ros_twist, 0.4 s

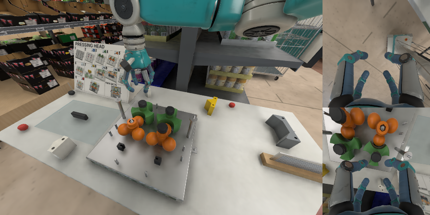R 502 -114 1014, 0 0 -100, 97 23 0, 54, tips 0 -34 123, 34 0 123, 0 33 123, -34 0 123. L 272 421 1014, 1 0 -100, 67 -74 1, 54, tips 0 34 123, 33 0 123, 0 -34 123, -33 0 123. Base. Head -25 42. Camera 152 -35 1222, 67 -31 -67, -42 -91 0

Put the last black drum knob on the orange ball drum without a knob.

right_twist: {linear: {x: -0.003, y: 0.000, z: 0.002}, angular: {x: 0.00, y: 0.00, z: 0.00}}
right_gripper: {position: 0.053}
right_thumb: {thumb_x: 0.000, thumb_y: 0.000, thumb_z: 0.000}
right_index: {index_x: 0.000, index_y: 0.000, index_z: 0.000}
right_middle: {middle_x: 0.000, middle_y: 0.000, middle_z: 0.000}
right_ring: {ring_x: 0.000, ring_y: 0.000, ring_z: 0.000}
left_twist: {linear: {x: -0.003, y: 0.000, z: 0.001}, angular: {x: 0.00, y: 0.00, z: 0.00}}
left_gripper: {position: 0.054}
left_thumb: {thumb_x: 0.000, thumb_y: 0.000, thumb_z: 0.000}
left_index: {index_x: 0.000, index_y: 0.000, index_z: 0.000}
left_middle: {middle_x: 0.000, middle_y: 0.000, middle_z: 0.000}
left_ring: {ring_x: 0.000, ring_y: 0.000, ring_z: 0.000}
cmd_vel: {linear: {x: -0.006, y: 0.008}, angular: {z: -0.155}}
head: {pan: 0.00, tilt: 0.00}
